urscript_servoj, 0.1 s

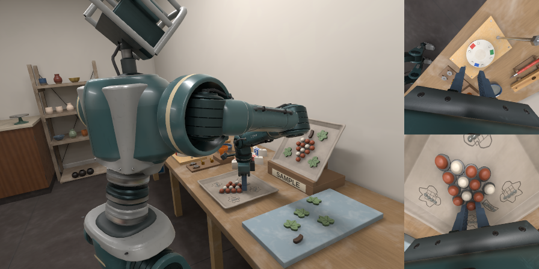R joints 78 18 -110 82 -99 65 125, 461 -58 20, 0 1 -100, 84 54 1, 19. L joints 88 43 -84 40 86 -92 97, 590 460 222, 1 -1 -100, 99 17 1, 30. Torso joints 429. Base. Camera -327 -569 528, 70 66 -27, 66 -75 -8
servoj([1.3630, 0.3101, -1.9202, 1.4365, -1.7249, 1.1318, 2.1901]) # right
rq_move(211) # right
servoj([1.5430, 0.7474, -1.4669, 0.6962, 1.4991, -1.6032, 1.6892]) # left
rq_move(186) # left
set_torso([0.429])
set_base([0.000, 0.000, 0.0000])

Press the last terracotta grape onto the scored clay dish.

servoj([1.3617, 0.3098, -1.9212, 1.4361, -1.7263, 1.1301, 2.1907]) # right
rq_move(176) # right
servoj([1.5436, 0.7480, -1.4669, 0.6974, 1.4990, -1.6036, 1.6898]) # left
set_base([0.000, 0.000, -0.0001])
